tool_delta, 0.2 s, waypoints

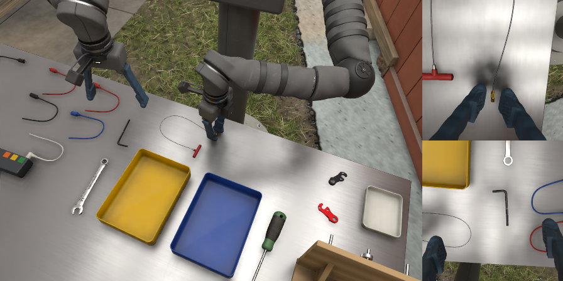R -236 599 519, 0 100 0, -99 0 17, 124. L 12 762 525, 0 100 1, 54 -1 84, 18. Camera 783, 0 84 54, 100 0 0

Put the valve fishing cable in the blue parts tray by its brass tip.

R500500500 L500500510500500494498
